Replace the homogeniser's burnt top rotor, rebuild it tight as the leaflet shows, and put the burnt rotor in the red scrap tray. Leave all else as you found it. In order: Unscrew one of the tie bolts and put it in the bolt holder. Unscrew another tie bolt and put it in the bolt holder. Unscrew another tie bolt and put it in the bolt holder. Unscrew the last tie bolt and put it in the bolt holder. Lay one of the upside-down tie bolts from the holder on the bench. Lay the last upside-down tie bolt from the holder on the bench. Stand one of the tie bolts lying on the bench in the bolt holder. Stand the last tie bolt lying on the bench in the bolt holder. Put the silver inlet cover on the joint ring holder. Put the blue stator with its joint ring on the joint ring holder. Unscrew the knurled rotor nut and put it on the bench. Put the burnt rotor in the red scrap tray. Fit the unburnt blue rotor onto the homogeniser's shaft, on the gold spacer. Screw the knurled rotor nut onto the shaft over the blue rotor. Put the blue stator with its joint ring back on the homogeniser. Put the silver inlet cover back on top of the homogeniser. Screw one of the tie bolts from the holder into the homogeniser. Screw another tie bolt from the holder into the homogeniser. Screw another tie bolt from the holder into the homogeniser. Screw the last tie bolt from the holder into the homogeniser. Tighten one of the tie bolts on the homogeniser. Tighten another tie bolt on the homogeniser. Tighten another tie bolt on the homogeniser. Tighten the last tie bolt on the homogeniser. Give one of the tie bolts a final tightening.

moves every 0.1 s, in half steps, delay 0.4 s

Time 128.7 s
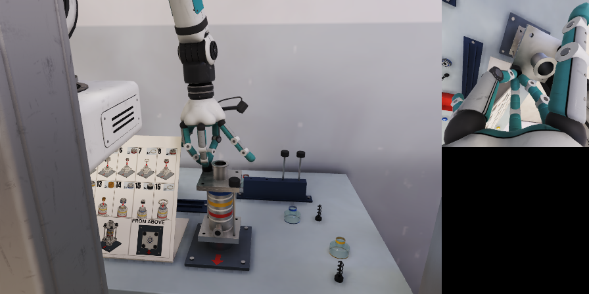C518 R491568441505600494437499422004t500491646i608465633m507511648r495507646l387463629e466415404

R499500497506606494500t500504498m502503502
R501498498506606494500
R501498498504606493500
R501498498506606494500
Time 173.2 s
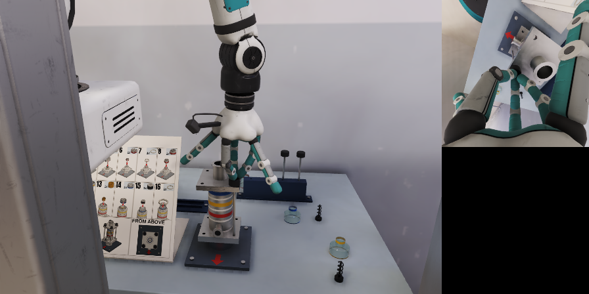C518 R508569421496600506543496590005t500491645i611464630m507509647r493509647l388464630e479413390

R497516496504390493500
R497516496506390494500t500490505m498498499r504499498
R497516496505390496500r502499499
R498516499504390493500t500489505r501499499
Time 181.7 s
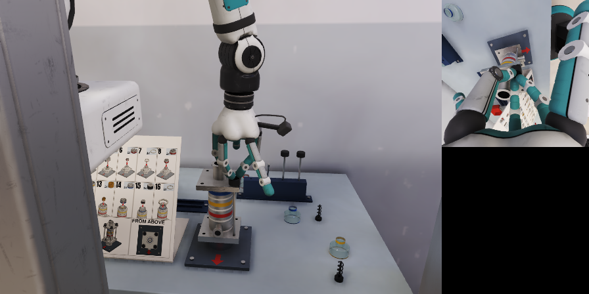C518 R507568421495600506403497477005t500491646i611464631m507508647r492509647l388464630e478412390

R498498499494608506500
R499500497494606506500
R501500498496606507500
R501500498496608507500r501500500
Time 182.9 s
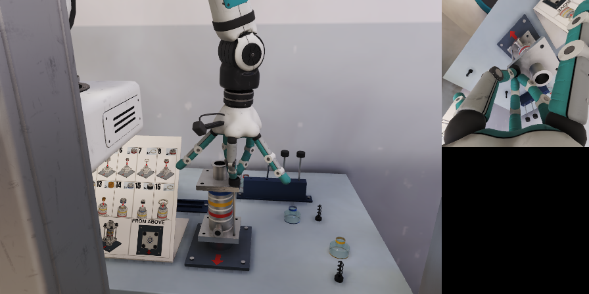C518 R507567421496600506532496595006t500490647i611464631m508509647r493509647l388464630e478412389

R501500498494608506500
R501500498494608506500
R499498497496608507500
R498498499496608507500
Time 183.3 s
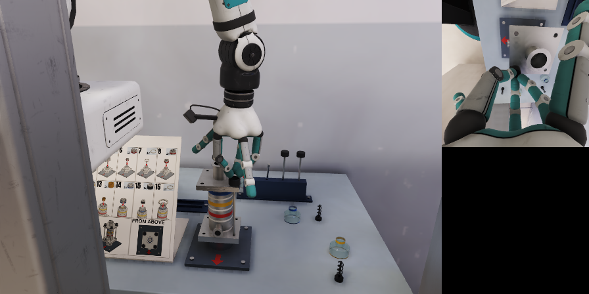C518 R507567421495600506594503535006t500490647i611464631m508509647r493509647l388464630e478412389

R499498497494606506500
R499500497494606506500
R498500499494608506500
R498500499494608506500
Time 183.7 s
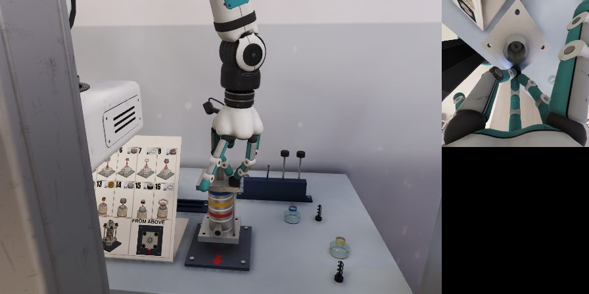C518 R507567421495600506590507457006t500490647i611464631m508509647r493509647l388464630e478412389

R501498498494606506500
R499498497494606506500
R499498497494608506500
R498500499494608506500
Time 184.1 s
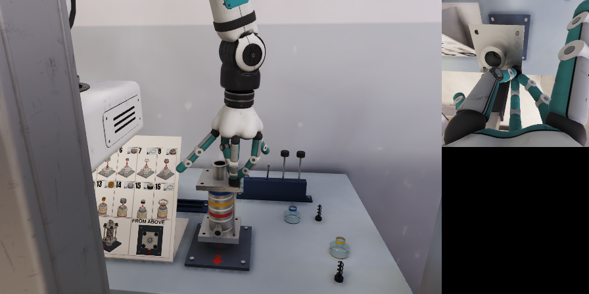C518 R507567421495600506532507405006t500490647i611464631m508509647r493509647l388464630e478412389

R500500500496604507500
R500508500498570504500
R499518497
R499518497501472498500
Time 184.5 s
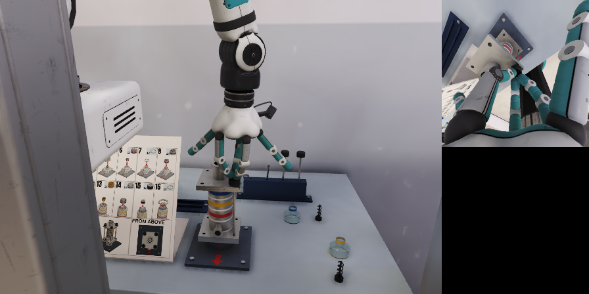C518 R507567421495600506455503411006t500490647i611464631m508509647r493509647l388464630e478412389

R500516500503426495500m499501501
R499516502506400494500
R499516502506392494500
R499516502506390494500t500501499r502501500
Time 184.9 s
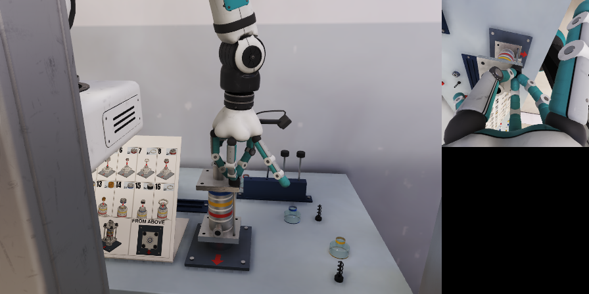C518 R507568420495600507424501435005t500489647i611464631m507508646r493508647l388464630e479413390

R499516502506390494500t500502499m499502502
R499514502506390494500r503502501
R498514504506390494500m500503503
R498514504506390494500m501504503r505503501
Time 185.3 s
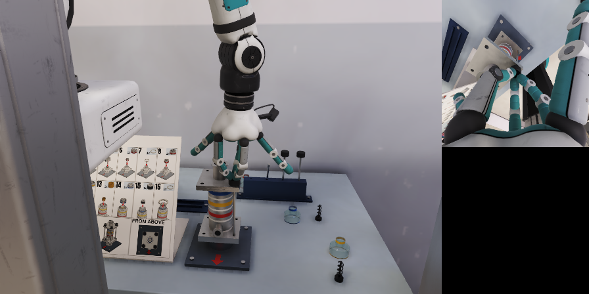C518 R507568420495600506475505403005t500488647i611464631m506507646r492508646l388464630e479413390

R500514504506390494500t500503499m502504503r506503501
R500514504506390492500t500502499m503505503
R500516504508390493500m504505503r507504501
R500516504507390495500t500499500m504506503
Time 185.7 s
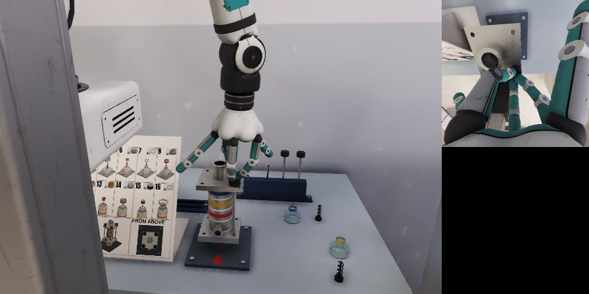C518 R507568420495600506560508420004t500489647i611464631m504506645r490506646l388464630e479413390

R499516506506390494500m504506503r508505500
R496516507506388494500m504507504r508506501
R494514506505388496500t500498501r508506500
R494514503505390496500
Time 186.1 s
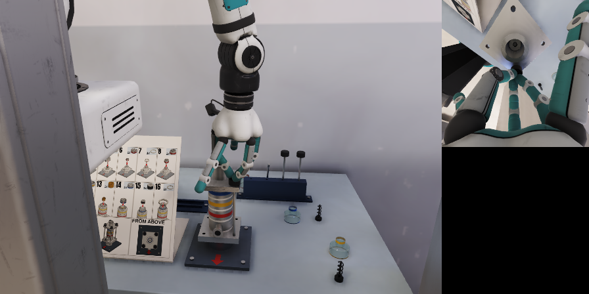C518 R508568420496600506599505487002t500491646i611464631m504506646r491506646l388464630e479413390

R496514503505390496500t500496502m505507504r503500499
R496514503505390496500r501498498
R495514502506390494500t500495503
R495514502506390494500t500494504m507506505
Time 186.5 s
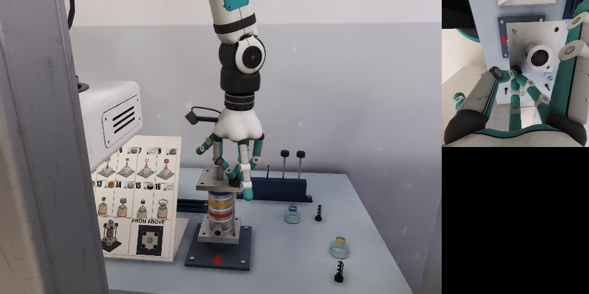C518 R508568420496600506578499562003t500492645i611464631m504508646r493510648l388464630e479413390

R495514502506390494500m507506505r502498499
R495514502505390496500t500493505
R494514499503390495500t500492505
R494516499504390493500t500491505m508506505
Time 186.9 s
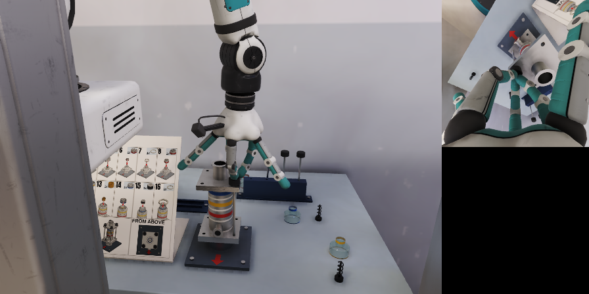C518 R508568420496600507511494599004t500493644i611464631m504508646r492511648l388464630e479413390

R494516499506390494500t500490505
R495516497506390494500m509506505
R496516498506390494500t500489505
R496516498506390494500m510507505r503498498
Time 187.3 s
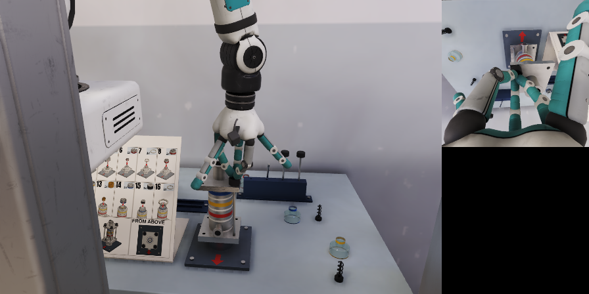C518 R508568421496600506436493577004t500493645i611464631m504508646r491511648l388464630e479413390

R497516496503406495500t500488505m511507505r504499498
R497516496501446498500
R499516497t500487506m512508506r503499499
hold
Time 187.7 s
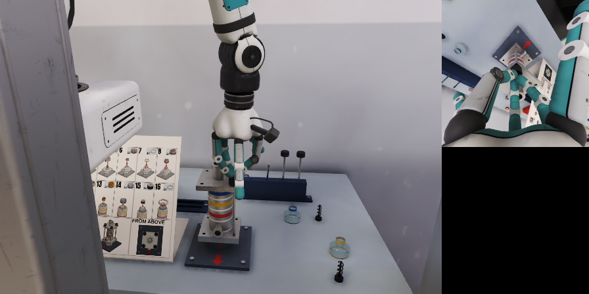C518 R507568421496600507400495508003t500492645i611464631m504508646r491509648l388464630e479413390

R500516496500498500500t500487506m512508506
Rm513509506
Rt500486506
R500512496t500486507
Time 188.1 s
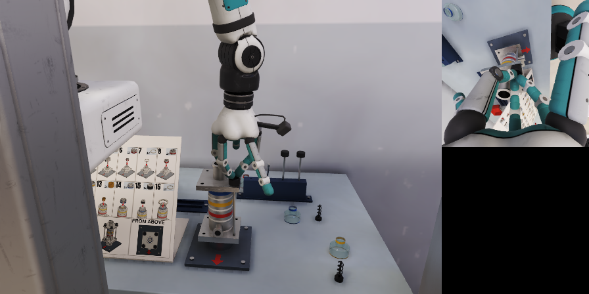C518 R507568421495600506403497476004t500492645i611464631m504507645r491509647l388464630e479413390

R500500496t500485507m513509507
R502492496499514502500m513510507
R504494497498556504500m503504502
R501496498496590507500t500506498m493495497
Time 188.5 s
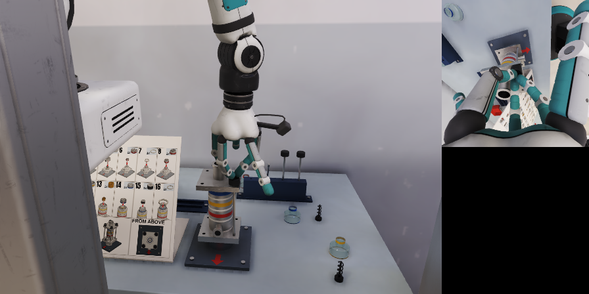C518 R507568421496600506403497476004t500491645i611464631m506507646r492509647l388464630e479413390

R498498499496604507500t500511495m490493495
R498500499494608506500t500510495
R498500499494608506500t500505497
R498500499494606506500t500502499
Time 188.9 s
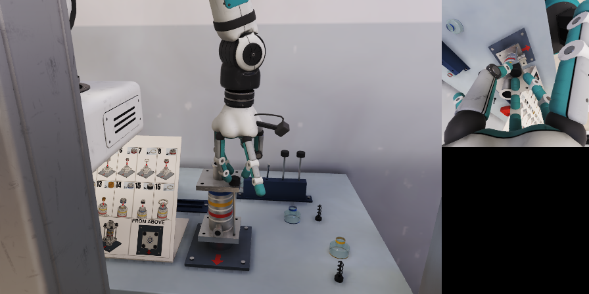C518 R508567421495600506401494512018t500479651i611464631m514514651r494509647l388464630e478412389

R499498497496606507500m498499499
R499498497496608507500
R499500497494608508500
R500500500494608508500
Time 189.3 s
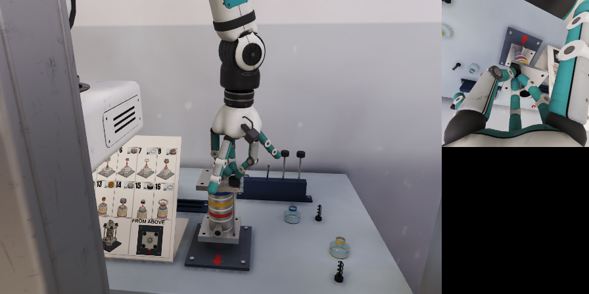C518 R507567421495600506432492573007t500489647i611464631m508509647r493508647l388464630e478412389

R500500500494606506500
R499498497494606506500
R499498497496608507500
R499500497496608507500
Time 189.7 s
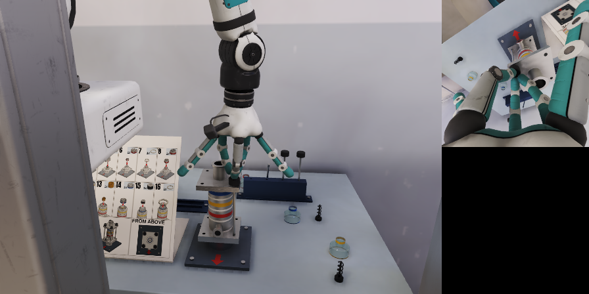C518 R507567421495600506505494600006t500489647i611464631m507509647r493508647l388464630e478412389

R499500497494606506500
R500500500494606506500
R500498500494608506500
R499498497496608507500
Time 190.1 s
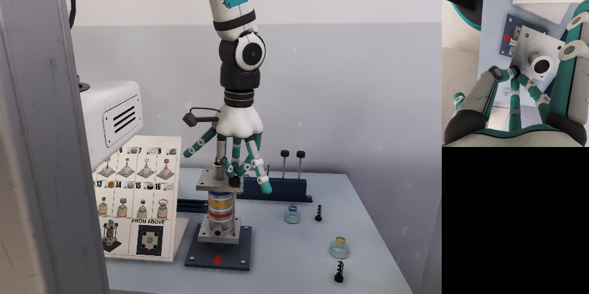C518 R507567421495600506575499566006t500489647i611464631m507509647r493508647l388464630e478412389

R499498497496608507500
R499500497494608506500
R500500500494606506500
R498500499494606506500
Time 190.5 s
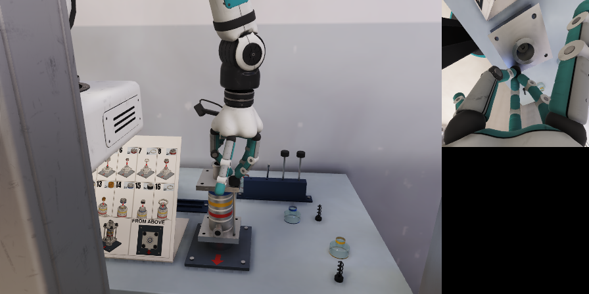C518 R507567421495600506598506484006t500489647i611464631m507509647r493508647l388464630e478412389

R499498497496608507500
R499498497496608507500
R499498497494606506500
R498500499494606506500
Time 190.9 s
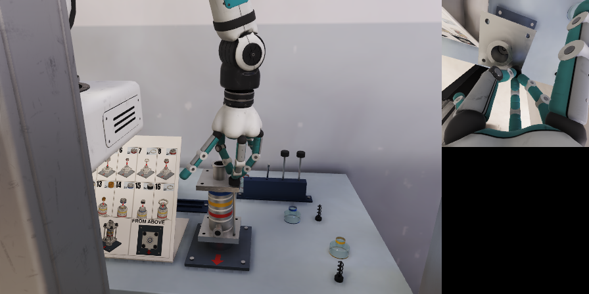C518 R507567421495600506557508418006t500489647i611464631m507509647r493508647l388464630e478412389

R500500500494608506500
R500500500494608506500
R499500497494602506500
R499508497497566505500
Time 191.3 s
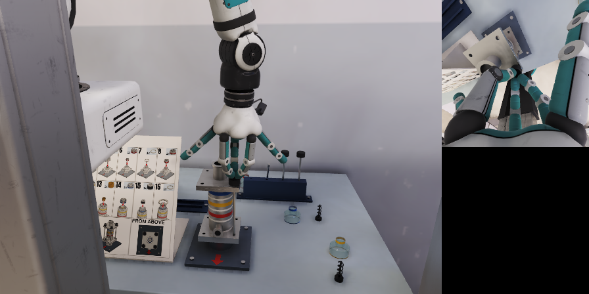C518 R507567421495600506491506401006t500489647i611464631m507509647r493508647l388464630e478412389

R499518497499522502500
R500516500502468496500
R499516502505422496500
R499514502506398494500t500501500
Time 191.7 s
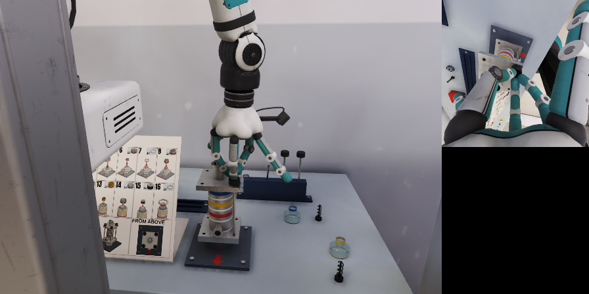C518 R507567421495600506425500433006t500489647i611464631m507509647r493508647l388464630e478412389

R499514502506392494500
R498514504506390494500
R498516504506390494500t500502499r502501501
R498516504506390494500t500503499m498499501r502502501
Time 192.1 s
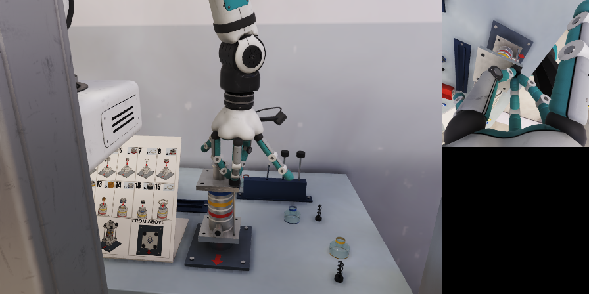C518 R507568420495600506458504409006t500488647i611464631m507509646r493508646l388464630e479413390

R498516504506390494500r502502501
R496516503507390495500
R496516503507390495500t500504498r503503501
R495516502506390494500
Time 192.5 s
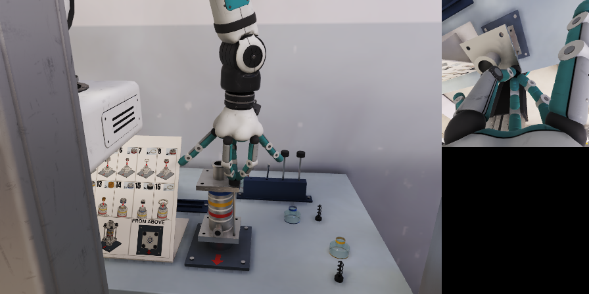C518 R508568420495600506535507407006t500488648i611464631m507508646r493507646l388464630e479413390

R495516502506390494500t500504497r504504501
R495516502505390496500t500504497r504504502
R496516500505390496500t500505497
R494516499505390496500t500502499m498500499r504505502
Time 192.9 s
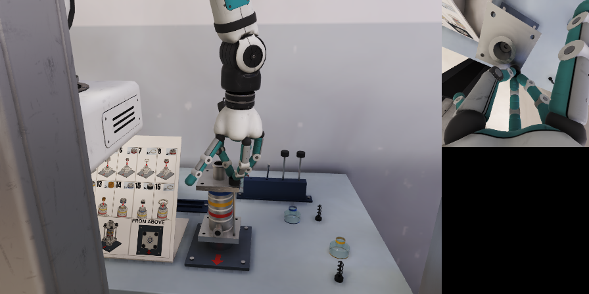C518 R508568420496600506592506460006t500488648i611464631m506508647r493507646l388464630e479413390

R493516501505390496500t500499501
R491516500505390496500t500498502r503508503
R492514498503390495500r503509503
R494516499503390495500t500497502r503509503
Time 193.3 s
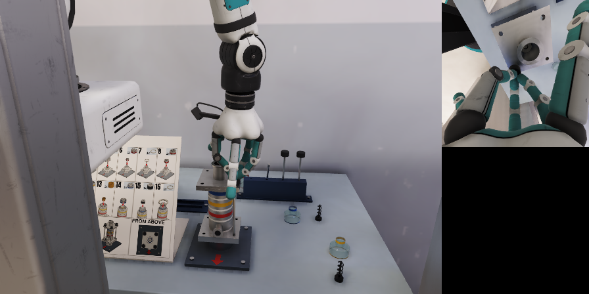C518 R508568421496600507596502528002t500492645i611464631m507508647r494505646l388464630e479413390

R494516499505388496500t500496502r503509503
R495516497505390496500t500495502m498497498r503510503
R495516497506390494500t500494503
R496516498506390494500r503511503
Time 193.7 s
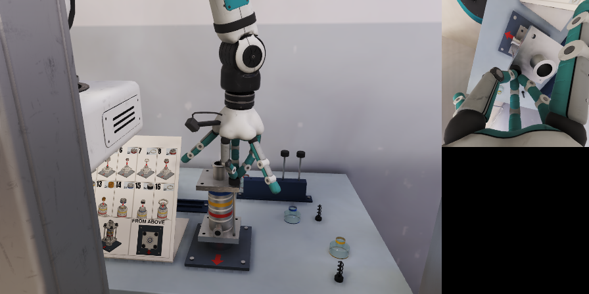C518 R508568421496600506538496592002t500493645i611464631m506510648r494506646l388464630e479413390

R496514498503390495500t500493504m498496498
R496514498503390495500t500492504m498495498r502512504
R496514498504390493500m497494497
R497514496506390494500t500491505
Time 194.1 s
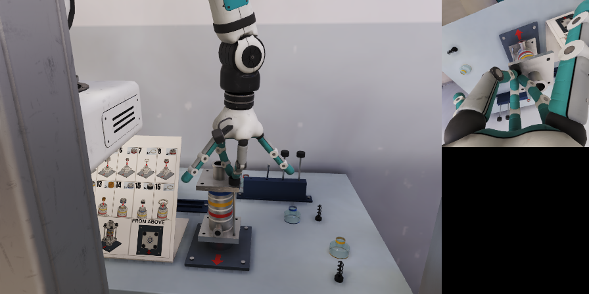C518 R508568421496600507469492595003t500493645i611464631m506511647r494506646l388464630e479413390

R499514497506390494500t500490505m497493496
R499514497506390494500t500489505r501512504
R499514497503410495500t500488506m496492496
R501514498502452496500t500488506
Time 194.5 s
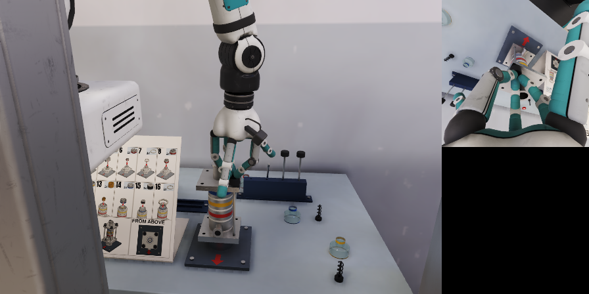C518 R507568421496600506411493544003t500493645i611464631m507511648r495507646l388464630e479413390

R501514498501484498500t500487506m496491496
Rr501513504
Rt500486506m496491495
R502506501498498499500t500483506m498494495r498512503
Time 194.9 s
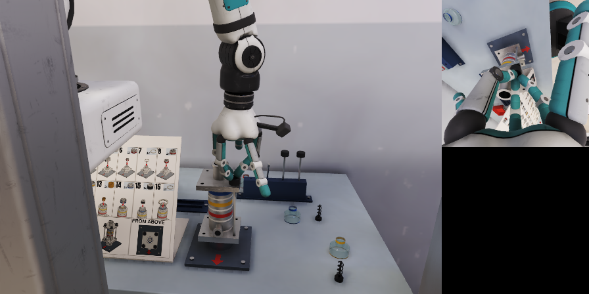C518 R507568421495600506403496478004t500492645i611464631m507511647r495507646l388464630e479413390

R502486501493498496500t500478506m501498496r495513503
R503470504490504493500t500474505m504505498r494505499
R499466502492516494500t500488500m508512502r493502498
R498474499496540495500t500500497m508513503r494502498
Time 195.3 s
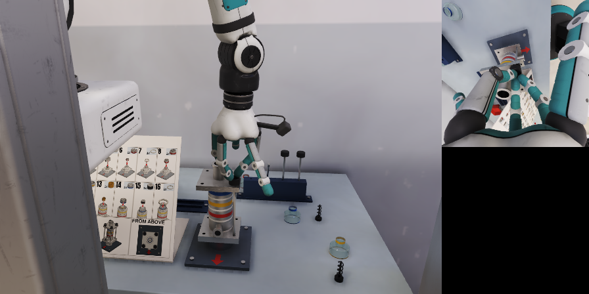C518 R507568421495600506403497476005t500491645i611464631m507510647r494510647l388464630e479413390

R497488496496574498500t500506497
R499496497500598500500
R500500500500606500500t500503499
R501500498500606500500
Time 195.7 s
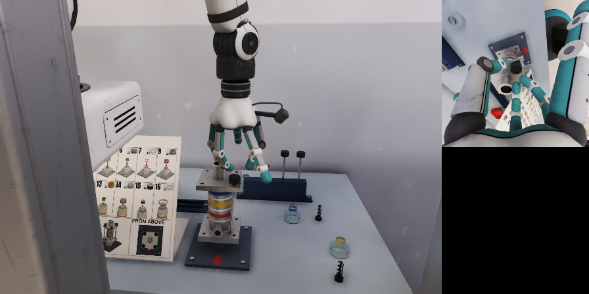C518 R507562421500600501401500490034t500469649i611464631m513516646r487519647l388464630e473409388

R501500498500606500500
R499500497500608500500
R498500499500608500500
R498498499500606500500
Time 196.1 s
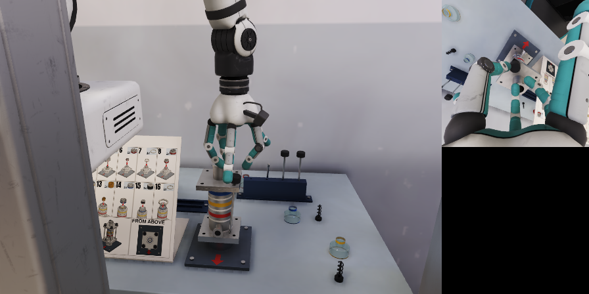C518 R507562421500600500420500560036t500474647i611464631m515521647r485521646l388464630e473409388

R500498500500606500500
R501500498500606500500
R501500498502606501500
R499500497502604501500
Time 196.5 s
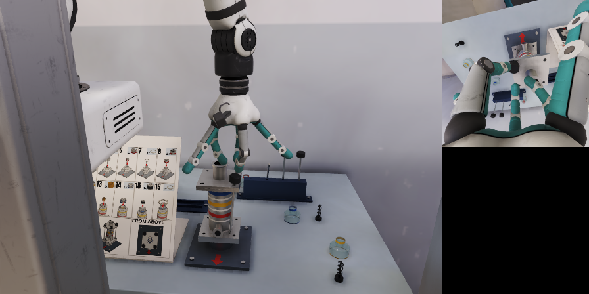C518 R507562421500600500487500599036t500474647i611464631m515521647r485521646l388464630e473409388

R499508497500584500500
R499526497500548500500
R500540500500518500500
R500546500
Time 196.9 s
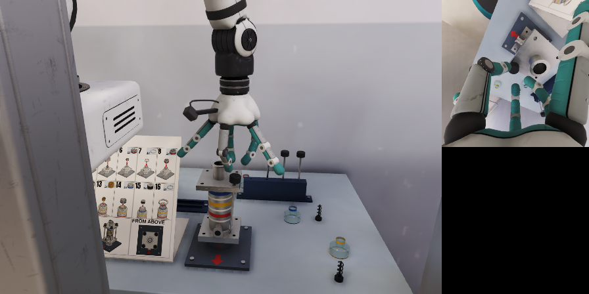C518 R507562421500600500560500580036t500474647i611464631m515521647r485521646l388464630e473409388

R501536498
R499516497
R499502497
hold
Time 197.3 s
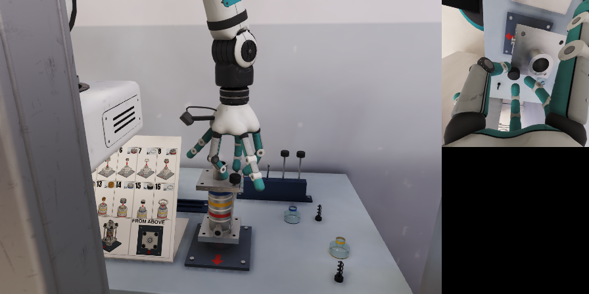C518 R507568421500600500576500564036t500474647i611464631m515521647r485521646l388464630e476412391

hold
hold
hold
R501500498
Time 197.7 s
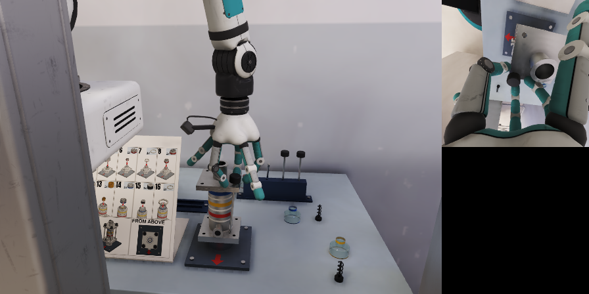C518 R507572421500600500576500565036t500474647i611464631m515521647r485521646l388464630e479415394

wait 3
Rt500504500m498497500r502497500l499500499
Rt500506500m497496500r503496500
Rt500506500m497496500
Rt500506500m497496500r503496500
Rm497496500r503496500
Rt500502499m499499499r500499499
Rt500508495i499500500m496495496r504494496l499500499
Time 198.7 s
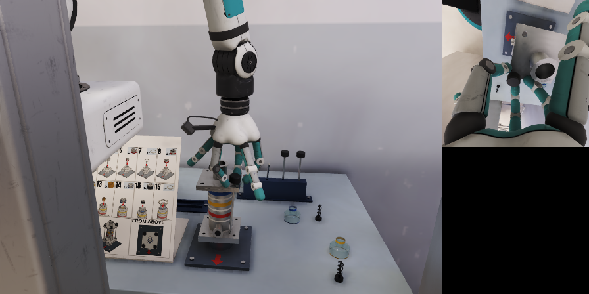C518 R507572421500600500576500565029t500478647i611464631m513518647r487519647l389464631e479415394

Rt500515491i497501503m493490493r507489493l503501502
R498486499i494502505r508489493l506502505
R498462499i494502505l506502505
R499432497t500514492i494502504m493490494r508488493l504501503
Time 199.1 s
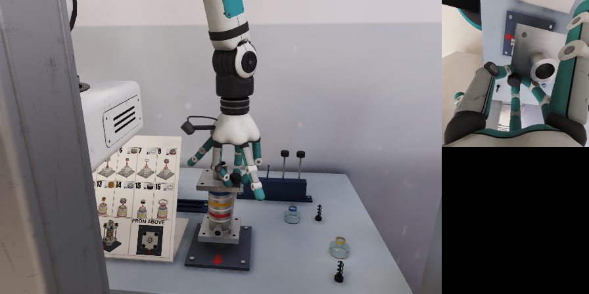C518 R507572421500600500576500565022t500481647i611464631m511515646r488517647l389464631e479415394

R499406497i495502504
R499390497t500516491i496502503m492490493r508487492l502500501
R499384497t500518489i495502503m491488492r509486491
R499392502t500520487i498501501m490487490r510485489
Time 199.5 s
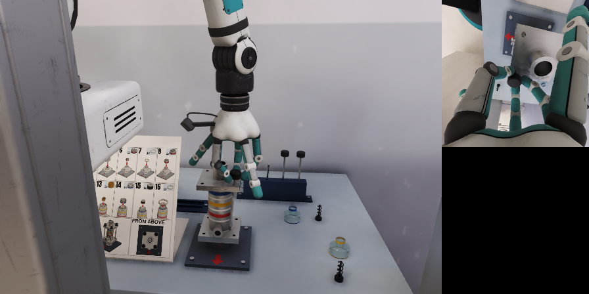C518 R507569421500600500576500565019t500483646i605466636m510514645r489516646l397467638e477413392

R501406507i498500501m490486490r511484489
R506430523499494502500i496501502
R512462545499486502500t500521487
R518490573500478500500
